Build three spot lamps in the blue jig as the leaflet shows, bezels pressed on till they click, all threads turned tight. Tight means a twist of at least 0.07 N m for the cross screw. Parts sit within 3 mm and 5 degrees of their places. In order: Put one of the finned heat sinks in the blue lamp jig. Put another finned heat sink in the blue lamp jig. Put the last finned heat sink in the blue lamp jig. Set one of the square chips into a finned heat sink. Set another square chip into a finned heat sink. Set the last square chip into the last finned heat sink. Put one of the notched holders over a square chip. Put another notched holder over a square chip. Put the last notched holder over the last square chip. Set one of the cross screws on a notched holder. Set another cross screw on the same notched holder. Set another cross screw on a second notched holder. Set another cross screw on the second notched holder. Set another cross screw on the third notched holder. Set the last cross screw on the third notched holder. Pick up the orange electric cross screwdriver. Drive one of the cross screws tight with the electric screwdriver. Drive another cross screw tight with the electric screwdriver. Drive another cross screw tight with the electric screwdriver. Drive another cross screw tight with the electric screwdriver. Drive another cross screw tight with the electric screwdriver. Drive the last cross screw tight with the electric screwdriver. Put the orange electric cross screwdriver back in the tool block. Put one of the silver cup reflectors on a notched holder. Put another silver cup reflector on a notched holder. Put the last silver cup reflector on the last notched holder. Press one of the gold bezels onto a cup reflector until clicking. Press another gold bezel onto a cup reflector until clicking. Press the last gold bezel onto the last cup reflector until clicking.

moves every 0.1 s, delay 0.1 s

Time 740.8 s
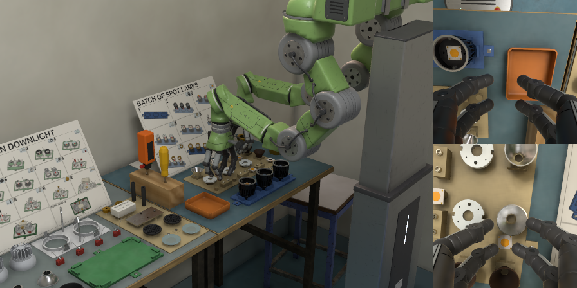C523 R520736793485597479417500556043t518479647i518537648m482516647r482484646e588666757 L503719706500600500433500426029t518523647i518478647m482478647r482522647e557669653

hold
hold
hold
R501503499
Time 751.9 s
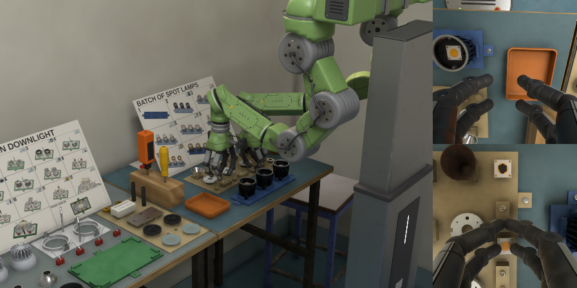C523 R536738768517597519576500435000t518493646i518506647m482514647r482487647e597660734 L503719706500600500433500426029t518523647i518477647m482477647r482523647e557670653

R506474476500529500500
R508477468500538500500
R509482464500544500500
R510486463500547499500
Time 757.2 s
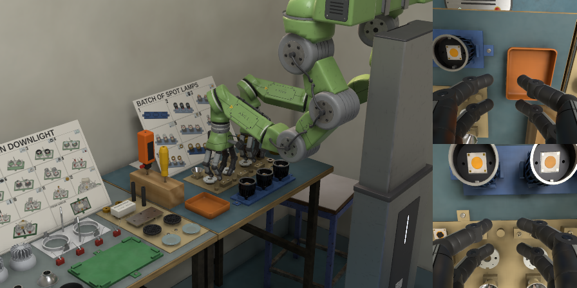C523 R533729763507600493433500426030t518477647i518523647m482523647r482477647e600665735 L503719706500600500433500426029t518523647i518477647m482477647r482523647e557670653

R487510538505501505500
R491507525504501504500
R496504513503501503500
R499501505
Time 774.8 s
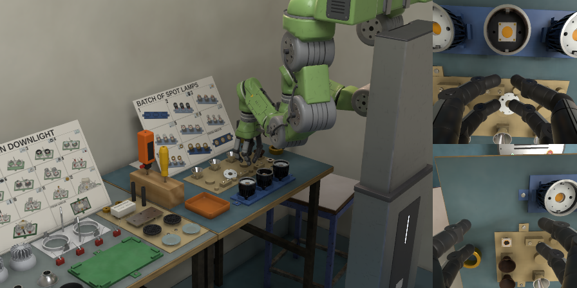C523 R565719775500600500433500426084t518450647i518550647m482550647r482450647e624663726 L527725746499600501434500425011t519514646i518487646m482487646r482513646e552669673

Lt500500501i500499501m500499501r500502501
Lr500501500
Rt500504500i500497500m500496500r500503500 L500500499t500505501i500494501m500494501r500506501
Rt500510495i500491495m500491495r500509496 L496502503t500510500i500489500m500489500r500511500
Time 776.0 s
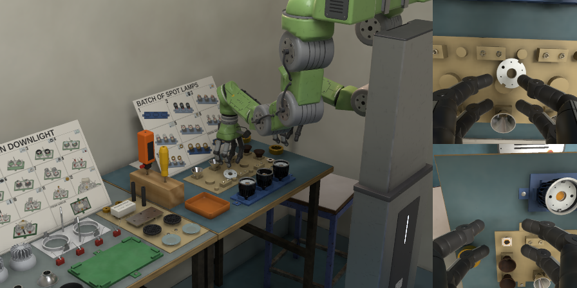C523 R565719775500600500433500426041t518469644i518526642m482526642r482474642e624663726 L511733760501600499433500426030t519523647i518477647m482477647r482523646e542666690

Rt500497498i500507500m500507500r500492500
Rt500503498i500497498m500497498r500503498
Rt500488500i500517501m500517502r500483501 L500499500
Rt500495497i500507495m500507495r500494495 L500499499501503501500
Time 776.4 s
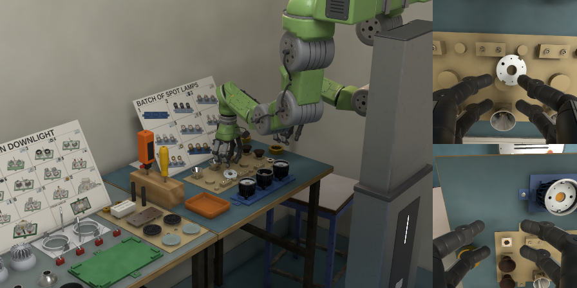C523 R565719775500600500433500426047t518466642i518530641m482529641r482470641e624663726 L511733761500600500433500426030t519523647i518477647m482477647r482523646e542666690

Rt500500492i500505494m500505494r500495494 L502500497502509503500
Rt500507488i500499493m500500493r500501493 L503500494504517505500
Rt500507491i500497493m500497493r500503493 L504501490507529508500
Rt500499499i500496495m500496495r500504495 L505501488510537510500
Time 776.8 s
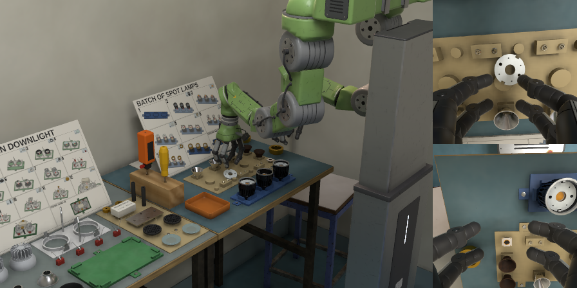C523 R565719775500600500433500426053t518466635i518535635m482535635r482465636e624663726 L511733760496600503423499436030t519523647i518477647m482477647r482523646e544668687

Rt500498501 L505501487512539509500
Rt500499500r500502499 L504501488512536507500
Rt500502498i500499500 L503501491509526505500
Rt500502500i500499500m500499500r500502500 L501501495505516502500
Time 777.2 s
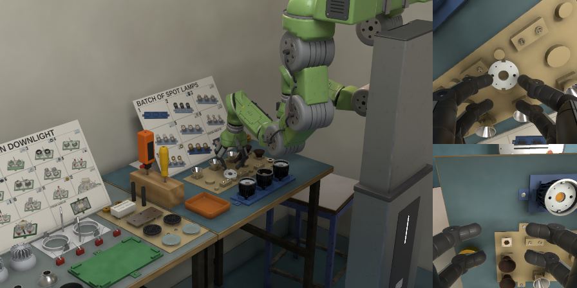C523 R565719775500600500433500426049t518467633i518531630m482531630r482469631e624663726 L513734756491597524401495486030t519523647i518477647m482477647r482523646e550675671

Rt500503501i500493498m500493498r500507498 L501500498502507501500
Rt500502499i500500501m500499500r500500499
Rt500501498i500501500m500501500r500498500
Ri500503501m500503501
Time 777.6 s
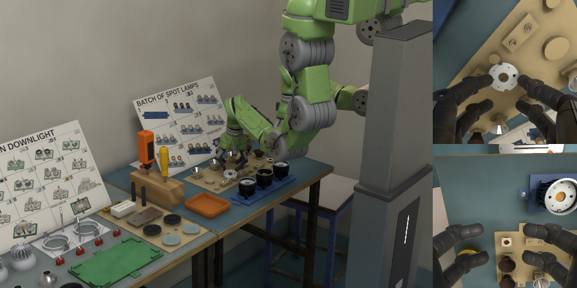C523 R565719775500600500433500426042t518470632i518527630m482527630r482473630e624663726 L513734755493595530400493500030t519523647i518477647m482477647r482523646e551677667

Rr500498501
L500500499
hold
hold
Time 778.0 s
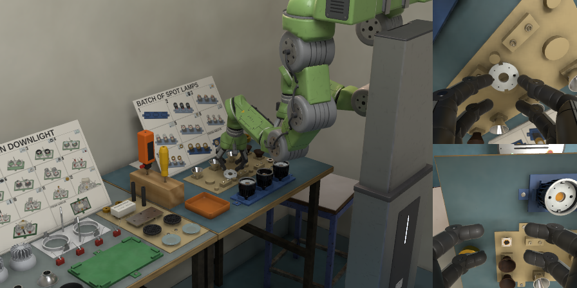C523 R565719775500600500433500426044t518470630i518530631m482530630r482469631e624663726 L513734755493595530400493500030t519523647i518477647m482477647r482523646e551677667

L500504499
R501499499 L501508499
L501511499
L501513499
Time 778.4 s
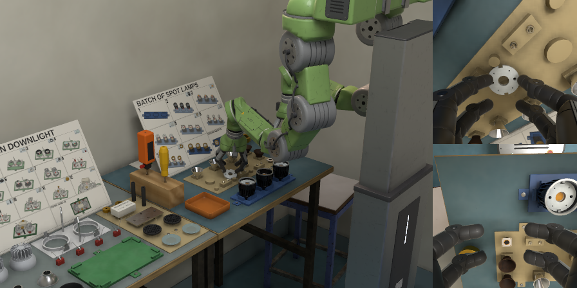C523 R565719775500600500433500426044t518470630i518530631m482530630r482469631e624663726 L513736755493595530400493499030t519523647i518477647m482477647r482523646e551677667

L500510500
L500505500
hold
L501501499
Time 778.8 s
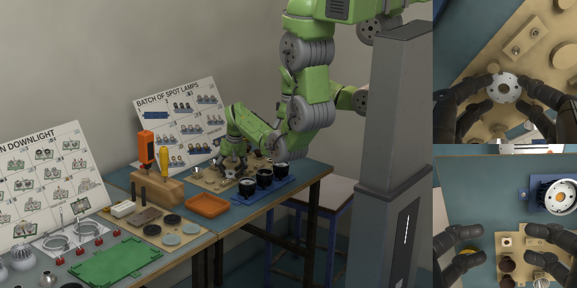C523 R565719775500600500433500426044t518470630i518530631m482530630r482469631e624663726 L513740755493595530400493499030t519523647i518477647m482477647r482523646e551678667

hold
hold
L501500498
L501500497
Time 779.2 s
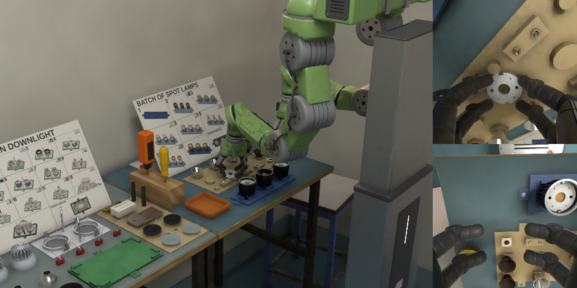C523 R565719775500600500433500426044t518470630i518530631m482530630r482469631e624663726 L513740755493595530400493499030t519523647i518478646m482477647r482523646e551678667

L501500498
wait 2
L500500500
L500500501
hold
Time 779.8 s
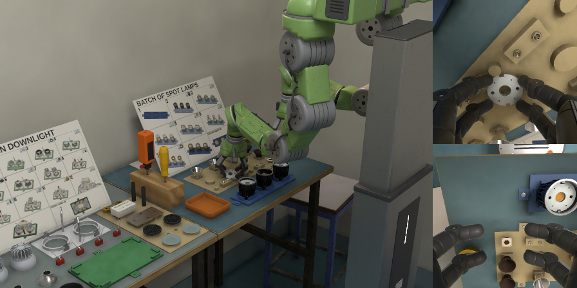C523 R565719775500600500433500426044t518470630i518530631m482530630r482469631e624663726 L513741754493595530400493499030t519523647i518477646m482477647r482523646e551678667

hold
hold
Lt500494500i500505500m500506500r500495500
Lt500489500i500510500m500511500r500489500
Lt500496499i500505499m500505499r500496499
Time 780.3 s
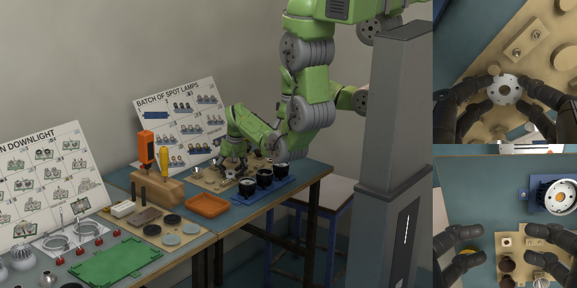C523 R565719775500600500433500426044t518470630i518530631m482530630r482469631e624663726 L513741755493595530400493500028t519522647i518478646m482478647r482522646e551678667

Lt500498498i500506497m500506497r500494497
Lt500497497i500508496m500507496r500493496
hold
Lr500492498
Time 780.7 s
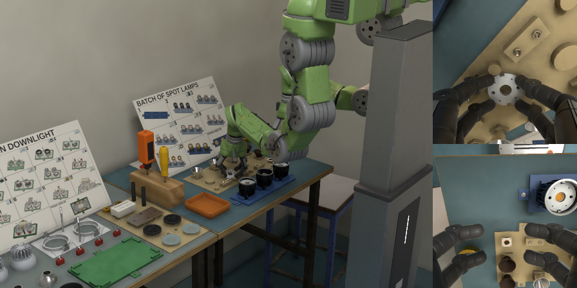C523 R565719775500600500433500426044t518470630i518530631m482530630r482469631e624663726 L513741755493595530400493500024t519520646i518479646m482480646r482522646e551678667

hold
Lm500507498
L501498499i500508498r500491498
L500495500
L500491500t499495498r500491497
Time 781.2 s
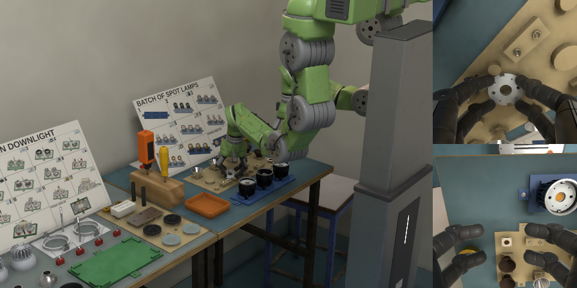C523 R565719775500600500433500426044t518470630i518530631m482530630r482469631e624663726 L513741755493595530400493499024t519520646i518479646m482480646r482522647e551678667

L500488499i500509497m500508497
L505481496498498500500
L512471492496493499500r500491497
L523469485494487497500t500494498i500510497m500509497r500490497
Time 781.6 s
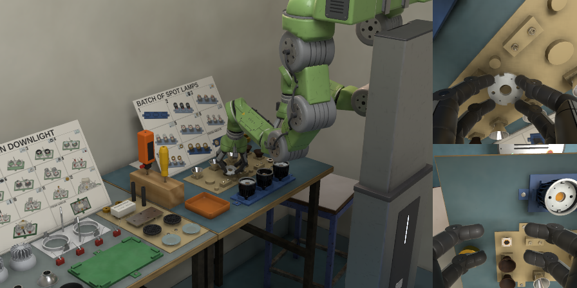C523 R565719775500600500433500426044t518470630i518530631m482530630r482469631e624663726 L514735754493596529400493498024t519520646i518479646m482480646r482521647e552677667

L534473478491480496500
L541479472489476494500
L544484470488474492500
L540490472489475492500
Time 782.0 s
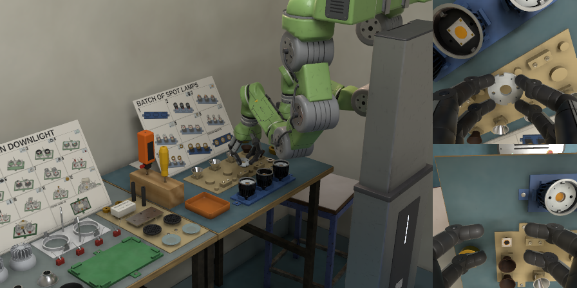C523 R565719775500600500433500426044t518470630i518530631m482530630r482469631e624663726 L527724745492599515404496472024t519519646i518479646m482480646r482522647e555673663

L533496477491480493500
L523500484494486494500e502496495
L512504491497493496500
L504505496
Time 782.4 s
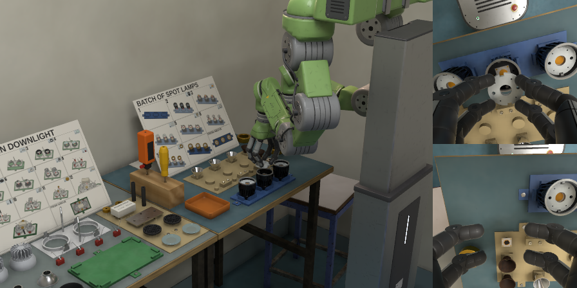C523 R565719775500600500433500426044t518470630i518530631m482530630r482469631e624663726 L541721734498600501417499445024t519519646i518480646m482480646r482522647e557669659

hold
hold
hold
L501502499
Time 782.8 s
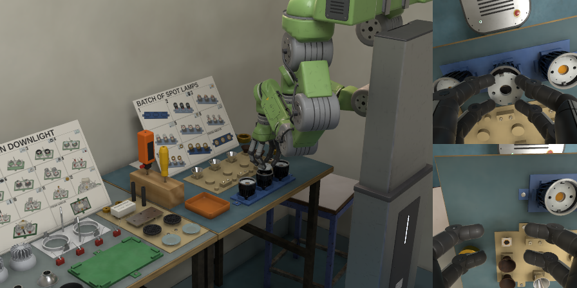C523 R565719775500600500433500426044t518470630i518530631m482530630r482469631e624663726 L542722733500600500418500443024t519519646i518480646m482480646r482522647e557669658

L501505499500502500500
L501507499
L501509499500501500500
L501508499
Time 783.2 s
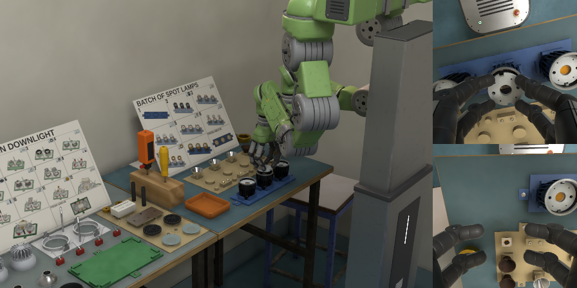C523 R565719775500600500433500426044t518470630i518530631m482530630r482469631e624663726 L542724733500600500417500445024t519519646i518480646m482480646r482522647e557670658

L501504500
hold
L501500499
hold
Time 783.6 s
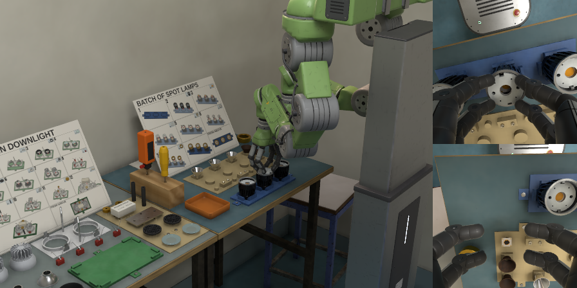C523 R565719775500600500433500426044t518470630i518530631m482530630r482469631e624663726 L542727734500600500416500445024t519519646i518480646m482480646r482522647e557671658

hold
Rt500504500i500497500m500497500r500503500
Rt500510500i500492500m500492500r500508500 Lt499499499i500504498m500504498r500495498
Rt500513500i500488500m500488500r500512500 Lt499508501i500494500m500494500r500505500
Ri500488500m500488500r500512500 Lt499514501i500487500m500487500r500512500
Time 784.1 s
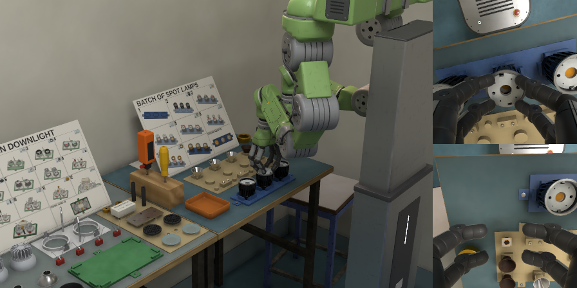C523 R565719775500600500433500426034t518476630i518526631m482526630r482474631e624663726 L542727734500600500416500445024t519520646i518480646m482480646r482522647e557671658

Rt500506500i500495500m500495500r500507500 Lt500514501i500486501m500485501r500513500
Rt500504500i500495500m500495500r500505500 Lm500489501r500509500
Rt500495499i500496498m500496498r500504498 Li500496500m500495500
Rt500503496i500484492m500484492r500516492
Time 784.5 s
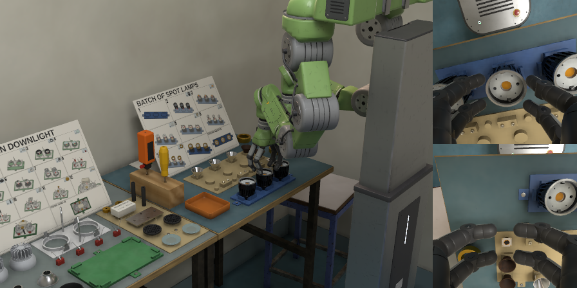C523 R565719775500600500433500426017t518485630i518517631m482517630r482483631e624663726 L542727734500600500416500445051t518534647i518467647m482466647r482533647e557671658

Rt500501500i500498500m500498500r500502500
Rt500505499i500495498m500495498r500506498
R500500499t500511496i500489495m500489495r500511495
R496504499500496500500t500500502i500504503m500504503r500495503
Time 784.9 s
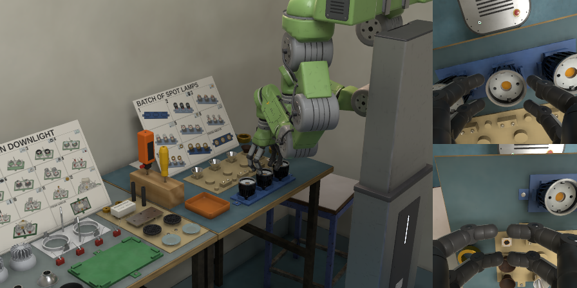C523 R565719775500600500433500426008t518486629i518510628m482510628r482491628e624663726 L542727734500600500416500445052t518534647i518466647m482466646r482534647e557671658

R490511498500491500500i500507504m500507504r500493504 L500499499
R480522498500483500500 L499495499
R470531499500476500500t500498501 L496490499500499500500
R467534499500474501500 L483484498500495500500
